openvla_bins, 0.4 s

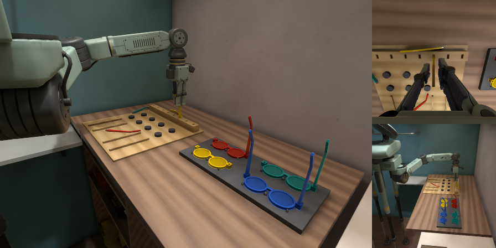R -33 -98 828, 0 92 40, 62 31 -72, 20. Base. Camera 1135, 3 -93 -37

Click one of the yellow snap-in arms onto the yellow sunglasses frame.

128 136 132 128 128 128 0 128 128 128
